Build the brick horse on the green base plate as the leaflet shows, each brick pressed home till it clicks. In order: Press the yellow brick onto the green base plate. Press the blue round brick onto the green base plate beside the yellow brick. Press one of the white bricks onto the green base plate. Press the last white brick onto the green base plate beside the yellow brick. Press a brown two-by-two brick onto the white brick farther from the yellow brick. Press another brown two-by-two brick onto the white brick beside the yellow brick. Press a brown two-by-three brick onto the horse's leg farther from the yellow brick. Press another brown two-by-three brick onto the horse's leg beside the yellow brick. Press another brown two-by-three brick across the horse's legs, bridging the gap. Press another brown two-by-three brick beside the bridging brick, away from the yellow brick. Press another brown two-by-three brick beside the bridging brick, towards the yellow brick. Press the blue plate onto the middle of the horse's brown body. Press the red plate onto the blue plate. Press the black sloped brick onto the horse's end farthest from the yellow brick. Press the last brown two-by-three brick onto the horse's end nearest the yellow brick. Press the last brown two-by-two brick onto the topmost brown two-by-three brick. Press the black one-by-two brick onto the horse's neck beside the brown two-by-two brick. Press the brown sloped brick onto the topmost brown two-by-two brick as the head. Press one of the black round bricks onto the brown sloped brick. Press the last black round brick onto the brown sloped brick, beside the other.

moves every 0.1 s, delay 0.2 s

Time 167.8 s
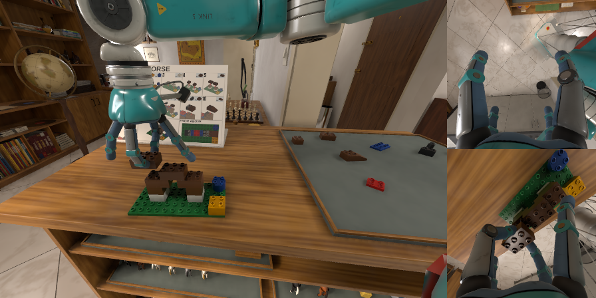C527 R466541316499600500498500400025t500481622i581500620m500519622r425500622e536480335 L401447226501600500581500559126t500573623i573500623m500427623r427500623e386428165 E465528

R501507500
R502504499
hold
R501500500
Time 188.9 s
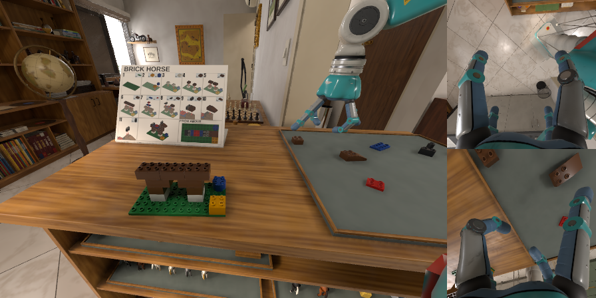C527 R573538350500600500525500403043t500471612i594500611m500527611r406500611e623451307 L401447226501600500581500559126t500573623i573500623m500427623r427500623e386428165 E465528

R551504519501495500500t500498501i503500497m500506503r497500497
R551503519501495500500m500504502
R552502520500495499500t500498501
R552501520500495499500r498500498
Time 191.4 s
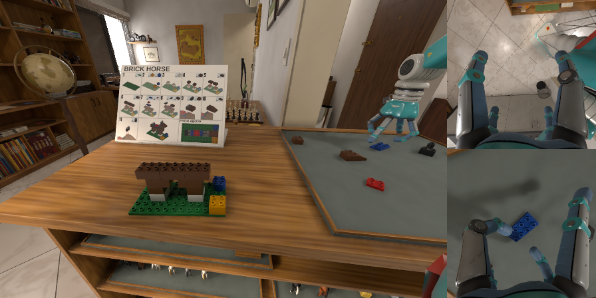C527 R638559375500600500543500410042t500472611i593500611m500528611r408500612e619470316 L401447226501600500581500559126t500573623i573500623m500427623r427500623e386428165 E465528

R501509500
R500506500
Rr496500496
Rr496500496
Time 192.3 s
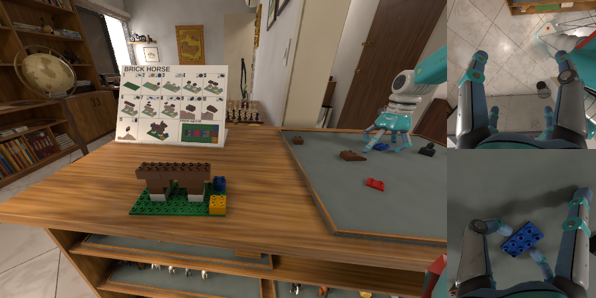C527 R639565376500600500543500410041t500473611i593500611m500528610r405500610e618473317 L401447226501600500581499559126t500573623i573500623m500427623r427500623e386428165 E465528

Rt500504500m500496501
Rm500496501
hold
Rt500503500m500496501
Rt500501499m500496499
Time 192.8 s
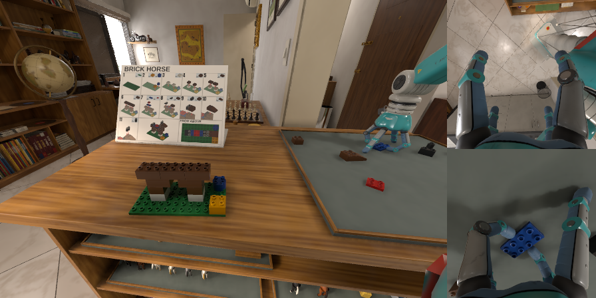C527 R639565376500600500543500410030t500479611i593500611m500523610r406500610e618473317 L401447226501600500581499559126t500573623i573500623m500427623r427500623e386428165 E465528

Rt500509494i501500499m500485491r501500500
Rt500515489i498500502m500477483r503500502
Rt500517488i495500504m500476481r505500504
Rt500518488i494500505m500474481r507500505
Rt500518487i493500505r507500505
R500499499m500474480r507500505
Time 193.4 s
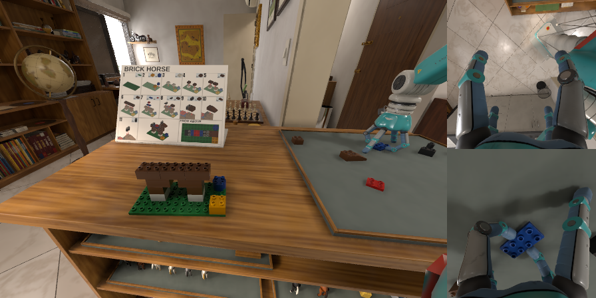C527 R638565376500600500543500410027t500480610i593500612m500520609r407500612e618473317 L401447226501600500581499559126t500573623i573500623m500427623r427500623e386428165 E465528

R500496499i493500505m500474479
R500487499
R500476499i494500504m500474478r503500502
R495464498i494500504
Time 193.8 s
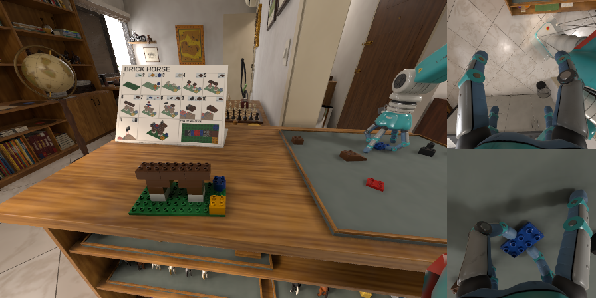C527 R638564375500600500543500410026t500481611i588500615m500520610r414500617e619471316 L401447226501600500581500559126t500573623i573500623m500427623r427500623e386428165 E465528

R487459495500501500500
R473462490500503500500
R460470485500503500500
R452481482500503500500
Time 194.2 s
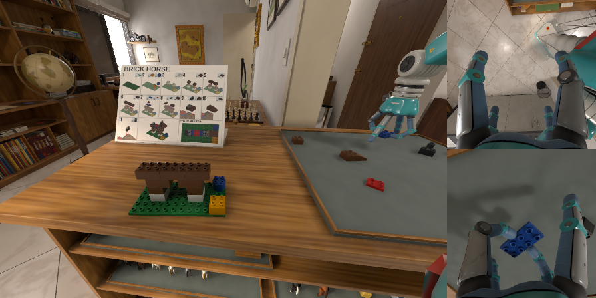C527 R634549374500600500542500409026t500481611i582500619m500520610r419500620e622458310 L401447226501600500581500559126t500573623i573500623m500427623r427500623e386428165 E465528

R449490481500503500500
R448495481499504501500
R448496481499504501500
R448495481499504500500
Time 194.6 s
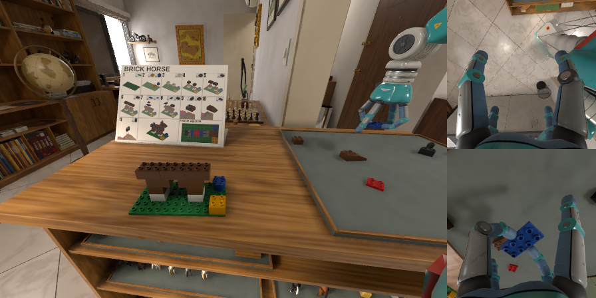C527 R613543366501600501538500407026t500480611i581500620m500520610r419500620e624451305 L401447226501600500581500559126t500573623i573500623m500427623r427500623e386428165 E465528

R447495480500505500500
R447494480500505501500
R448493481500505501500
R448493481499505501500
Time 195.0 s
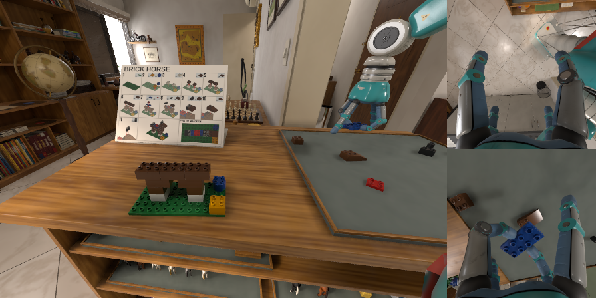C527 R591541358501600501531500405026t500480611i581500620m500520610r419500620e624450305 L401447226501600500581500559126t500573623i573500623m500427623r427500623e386428165 E465528

R448493481499505500500
R448492481500505500500
R449492481500505501500e484509521
R449492481499505501500e480511524
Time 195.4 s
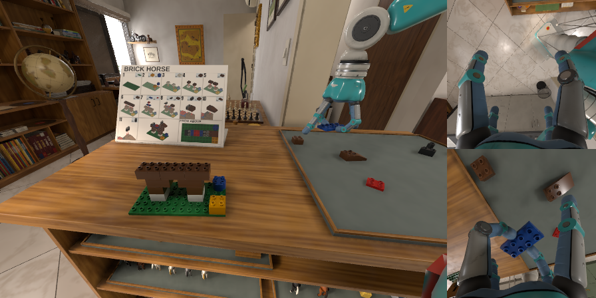C527 R568538350501600500525500403026t500480611i581500620m500520610r419500620e620455311 L401447226501600500581500559126t500573623i573500623m500427623r427500623e386428165 E465528

R448491481499505500500
R449493480499505500500
R448492481500505501500
R448492481500505501500
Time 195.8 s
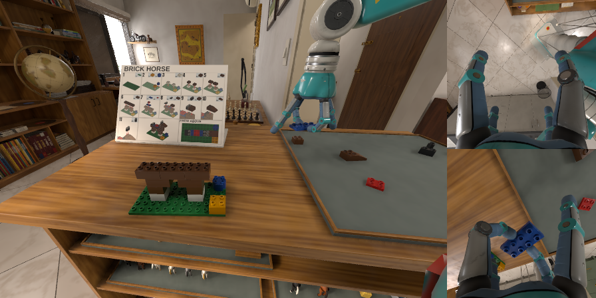C527 R546535342500600500517500402026t500480611i581500620m500520610r419500620e610460322 L401447226501600500581500559126t500573623i573500623m500427623r427500623e386428165 E465528

R448493480500505500500
R448493481500505500500
R448494481500505500500e449510521
R448495480500504501500e448508517
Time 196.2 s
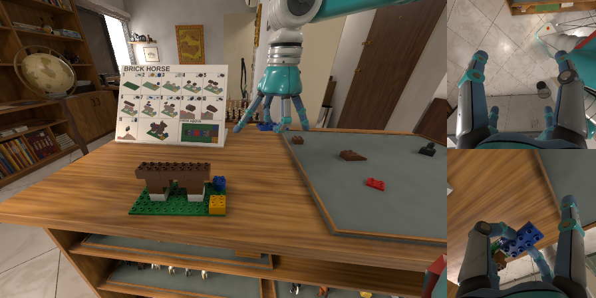C527 R523532333500600500510500401026t500480611i581500620m500520610r419500620e592467334 L401447226501600500581500559126t500573623i573500623m500427623r427500623e386428165 E465528

R448496480500504501500e446508513
R448497481500504500500e443508508
R449499481499503500500e445507504
R451503482500503501500
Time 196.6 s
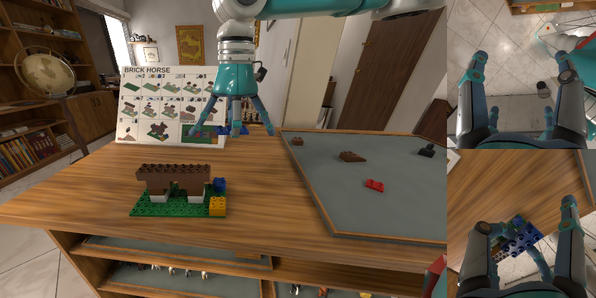C527 R500531325500600500504500400026t500480611i581500620m500520610r419500620e568470339 L401448226501600500581500559126t500573623i573500623m500427623r427500623e386428165 E465528

R455508483500503501500
R464512487
R475518490500501500500
R488518495500501500500
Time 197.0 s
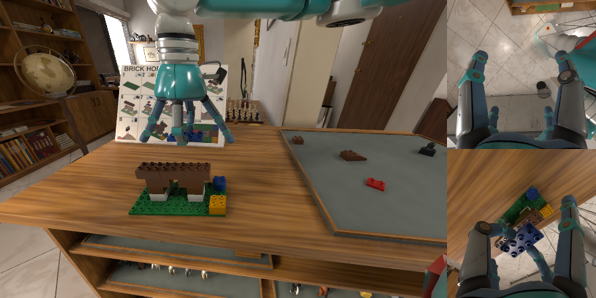C527 R480533318500600500500500400026t500480611i581500620m500520610r418500620e548474338 L401447226501600500581500559126t500573623i573500623m500427623r427500623e386428165 E465528

R496514498
R500509499
R501504499
hold
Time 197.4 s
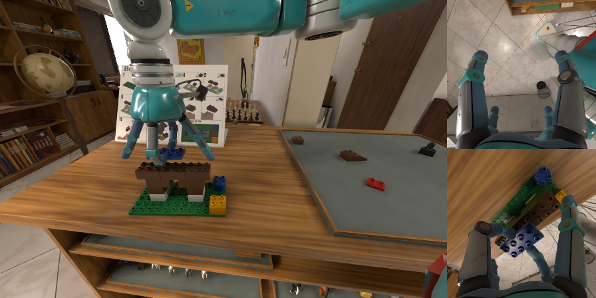C527 R475540316500600500499500400026t500480611i581500620m500520610r418500620e544478337 L401447226501600500581500559126t500573623i573500623m500427623r427500623e386428165 E465528

hold
hold
R500499500
hold
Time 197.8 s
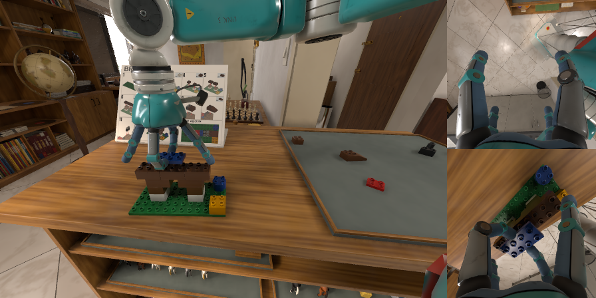C527 R475542316500600500499500400026t500480611i581500620m500520610r418500620e544478337 L401447226501600500581500559126t500573623i573500623m500427623r427500623e386428165 E465528

hold
hold
Ri508500494r493500495
Ri510500493
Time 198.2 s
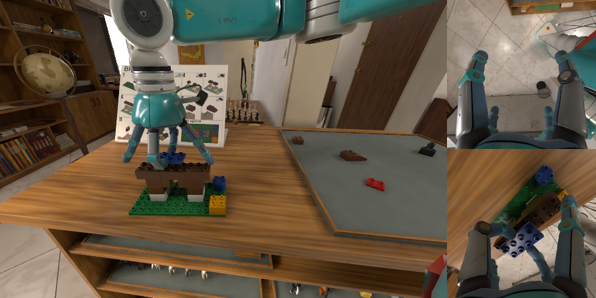C527 R475542316500600500499500400026t500480611i581500620m500520610r418500619e544479337 L401447226501600500581500559126t500573623i573500623m500427623r427500623e386428165 E465528

Ri510500492
Ri511500491r493500495
Ri509500492
Rr494500495
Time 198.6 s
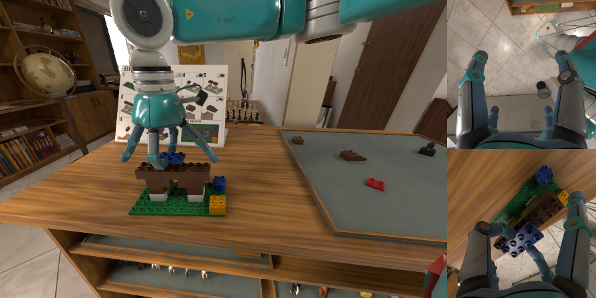C527 R475542316500600500499500400026t500480611i590500613m500520610r415500617e544479337 L401447226501600500581500559126t500573623i573500623m500427623r427500623e386428165 E465528

Rr494500495
hold
hold
R501502500501500499500
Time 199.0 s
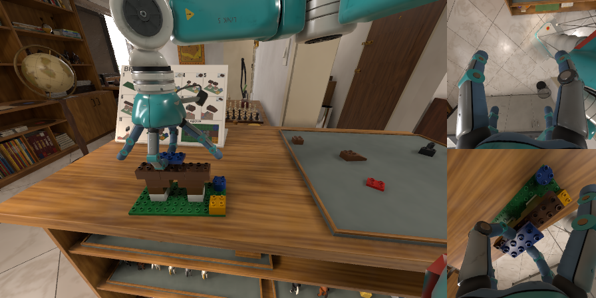C527 R475542316500600500499500400026t500480611i597500607m500520610r410500614e544479337 L401447226501600500581500559126t500573623i573500623m500427623r427500623e386428165 E465528

R502505501
R501507501501500499500
R501507500
R500505499
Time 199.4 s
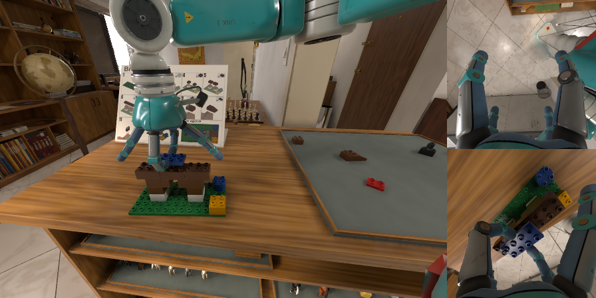C527 R475544316501600501499501400026t500480611i597500607m500520610r408500612e543479337 L401447226501600500581500559126t500573623i573500623m500427623r427500623e386428165 E465528

R500503499
hold
hold
hold
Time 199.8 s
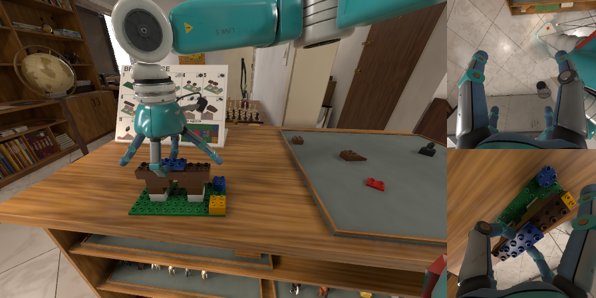C527 R475546316501600501499501400026t500480611i597500607m500520610r408500612e543480337 L401447226501600500581500559126t500573623i573500623m500427623r427500623e386428165 E465528

hold
hold
R501501499
R501502499
